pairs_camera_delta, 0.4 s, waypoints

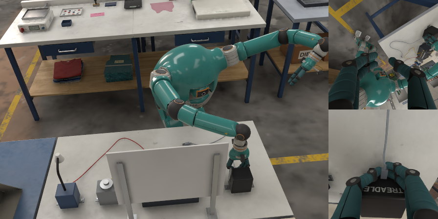R 335 280 1447, 5 79 61, 98 -15 12, 6, tips 0 -10 144, 12 11 147, -12 14 146. L 662 -140 1619, -52 75 42, -36 26 -90, 23, tips 0 21 146, 12 -20 147, -12 -20 147. Base. Camera 1207, -5 -77 -64

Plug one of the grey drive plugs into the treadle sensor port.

R: position x=+0 y=-2 z=+0 rotation rx=+0.2 ry=+0.1 rz=+0.3 grip=+17 thumb thumb_x=+0 thumb_y=-11 thumb_z=+1 index index_x=+0 index_y=+9 index_z=+0 middle middle_x=+0 middle_y=+6 middle_z=+0 | L: position x=-1 y=+0 z=+0 grip=-1 thumb thumb_x=+0 thumb_y=+0 thumb_z=+0 index index_x=+0 index_y=+0 index_z=+0 middle middle_x=+0 middle_y=+0 middle_z=+0 | base forward=+0 left=+0 turn_left=+0.0
